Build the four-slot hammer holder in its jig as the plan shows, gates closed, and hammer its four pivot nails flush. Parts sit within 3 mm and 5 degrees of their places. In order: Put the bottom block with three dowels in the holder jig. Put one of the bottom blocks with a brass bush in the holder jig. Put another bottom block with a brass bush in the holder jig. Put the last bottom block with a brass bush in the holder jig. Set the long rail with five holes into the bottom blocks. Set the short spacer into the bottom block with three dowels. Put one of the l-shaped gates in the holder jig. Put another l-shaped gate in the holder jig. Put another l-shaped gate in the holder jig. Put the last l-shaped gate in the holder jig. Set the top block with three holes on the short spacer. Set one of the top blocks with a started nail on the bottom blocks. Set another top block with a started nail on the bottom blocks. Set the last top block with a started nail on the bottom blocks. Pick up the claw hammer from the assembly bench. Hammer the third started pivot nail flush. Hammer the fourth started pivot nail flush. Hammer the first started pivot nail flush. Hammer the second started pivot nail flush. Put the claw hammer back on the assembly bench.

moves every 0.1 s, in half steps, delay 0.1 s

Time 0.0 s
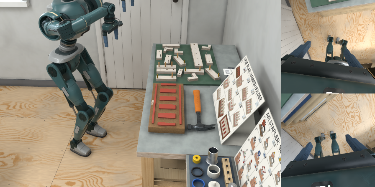C534 R449704688499600500457499410110e397661636 L473680771499600500457500410110e449629843

hold
R500506500 L500506500
R500520500e500518500 L500520500e500518500
R500536500e500536500 L500536500e500536500
R500548500e500548500 L500548500e500546500
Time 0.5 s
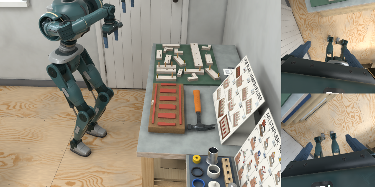C534 R449708688499600500457499410110e397662636 L473683772499600500457500410110e449630843

R500548500e500546500 L500548500e500544500
R500544500e500544500 L500544500e500544500
R500530500e500536502 L500530500e498540500
R500514500 L500514500
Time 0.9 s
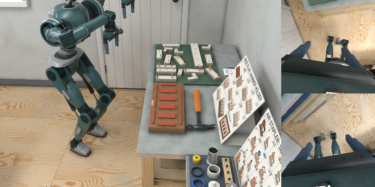C534 R449717688499600500457499410110e397672636 L473693771499600500457500410110e449640843

R500502500 L500502500
hold
hold
hold
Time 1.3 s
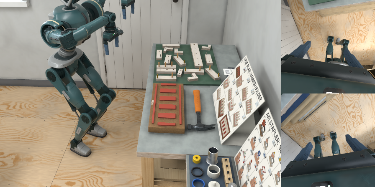C534 R449718688499600500457499410110e397674636 L473694771499600500457500410110e449642843

hold
B504498499
B509494498
B516489496
B522484495
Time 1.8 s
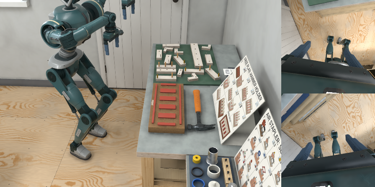C534 R449718687499600499456499410110e398674635 L474694770499600500457499410110e450642841

B528480493
B533477492
B538473491
B543470490
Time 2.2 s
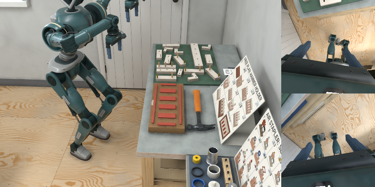C534 R456718670499600499454499411110e404674617 L482694753499600500455499411110e461643822

B547467489
B550465488
B553463488
B554462487
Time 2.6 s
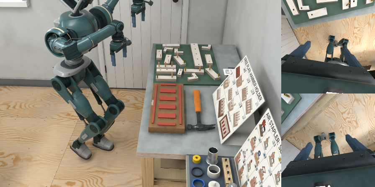C534 R465718646499600500451499413110e411674594 L494694728499600500452499412110e476642797

B556461487
B556460487
B556460487
B555461487
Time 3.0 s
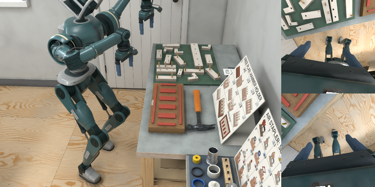C534 R474718617499600500448499415110e419674567 L507694698499600500448499414110e491642767

B553463487
B551464488
B548466488
B545469489
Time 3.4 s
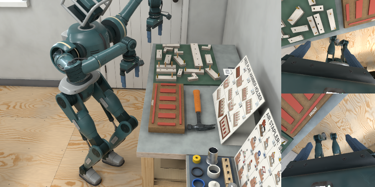C534 R481718592499600500445499416110e423674548 L517694672499600500446500416110e502642746

B540472490
B535475492
B530479493
B524483495
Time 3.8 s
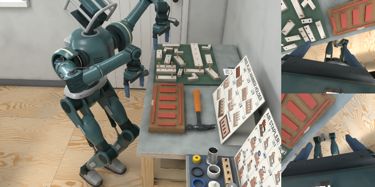C534 R487718570499600500443499418110e428674527 L525694649499600500443500418110e512642723

B518488496
B512492497
B506496498
hold
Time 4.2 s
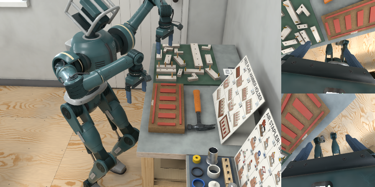C534 R489718560499600500442499419110e430674517 L528694637499600500442500419110e516642712

hold
hold
hold
hold
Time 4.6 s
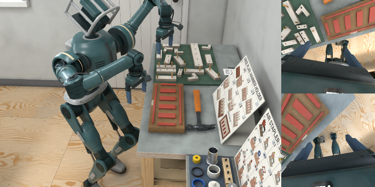C534 R489718560499600500442499419110e430674518 L528694638499600500442499419110e516642712

L500500502
L502500506500498498500
L507498512502496498500
L511496519502494496500e487496513
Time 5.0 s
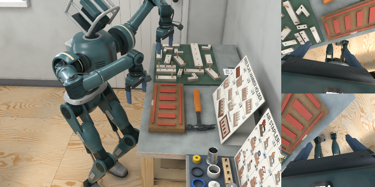C534 R489718560499600500442499419110e430674517 L528694638500600500443500418110e516643713

L516496529502492494500e481496519
L518496537504488494500e477496523
L521496545504486494500e475500527
L521496553504484492500e472502534
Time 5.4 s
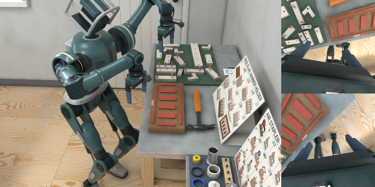C534 R489718560499600500442499419110e430674517 L531693644503600502448503415110e513642716

L521496561504482492500e468504538
L520496565504480492500e466506540
L518498569504480492500e462510542
L516500573504480494500e460514544
